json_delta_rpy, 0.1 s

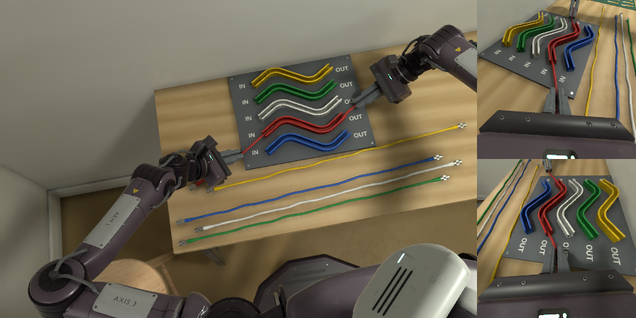R 579 -168 27, -16 72 -67, 98 21 -1, 4. L 491 180 30, 29 -71 -65, -93 -37 -1, 4. Base. Camera 110 169 1112, 32 1 -95, -16 -98 -6

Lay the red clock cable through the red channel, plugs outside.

{"right": {"grip": 0.24}, "left": {"grip": 0.24}}
